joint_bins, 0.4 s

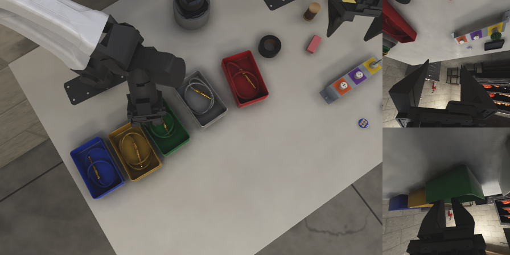R joints 45 -33 154 40 128 58, 234 -234 26, 61 -25 -75, 35 94 -3, 16. L joints 13 -30 121 54 78 -18, 289 224 168, 50 -33 -80, 57 82 3, 75. Camera 418 -210 720, -18 8 -98, 46 89 -1

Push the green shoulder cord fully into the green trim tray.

126 129 129 115 126 121 53 128 128 128 128 128 128 255
